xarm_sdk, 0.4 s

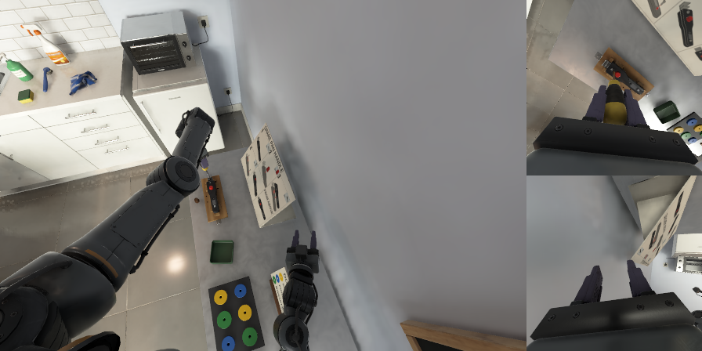R 437 -14 298, 87 19 -45, -34 89 -29, 46. L 538 515 230, -2 -2 -100, -30 -95 2, 30. Base. Camera 218 31 1012, 44 24 -87, 48 -88 0
right.set_servo_cartesian([436.5, -13.7, 298.5, -147.7, 57.4, -131.0])
right.set_gripper_position(412)
left.set_servo_cartesian([538.4, 515.2, 230.4, 178.6, 0.7, -17.2])
left.set_gripper_position(270)
base.move(0.0, 0.0, 0.0)

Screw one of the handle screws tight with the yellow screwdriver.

right.set_servo_cartesian([436.5, -13.5, 298.5, -147.7, 57.4, -131.0])
left.set_servo_cartesian([532.7, 520.8, 207.6, 178.7, 0.6, -17.2])
left.set_gripper_position(2)
base.move(0.0, -0.3, 0.0)
